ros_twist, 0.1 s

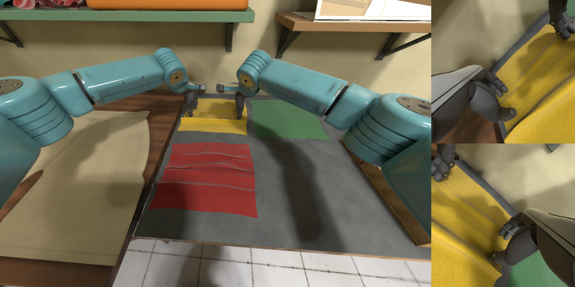R 757 -52 17, 0 0 -100, 100 -4 0, 39, tips 15 20 125, 21 73 126, 4 73 125. L 762 134 19, 1 0 -100, -100 4 -1, 38, tips 15 -19 125, 21 -73 126, 4 -73 125. Base. Head 4 46. Camera 260 6 352, 69 5 -72, 7 -100 0

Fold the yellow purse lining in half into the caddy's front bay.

right_twist: {linear: {x: 0.002, y: 0.005, z: -0.013}, angular: {x: 0.00, y: 0.00, z: 0.00}}
right_gripper: {position: 0.038}
right_thumb: {thumb_x: 0.000, thumb_y: 0.000, thumb_z: 0.000}
right_index: {index_x: 0.000, index_y: 0.000, index_z: 0.000}
right_middle: {middle_x: 0.000, middle_y: 0.000, middle_z: 0.000}
left_twist: {linear: {x: -0.004, y: -0.002, z: -0.017}, angular: {x: 0.00, y: 0.00, z: 0.00}}
left_gripper: {position: 0.037}
left_thumb: {thumb_x: 0.000, thumb_y: 0.000, thumb_z: 0.000}
left_index: {index_x: 0.000, index_y: 0.000, index_z: 0.000}
left_middle: {middle_x: 0.000, middle_y: 0.000, middle_z: 0.000}
cmd_vel: {linear: {x: 0.000, y: 0.000}, angular: {z: 0.00}}
head: {pan: 0.00, tilt: 0.00}
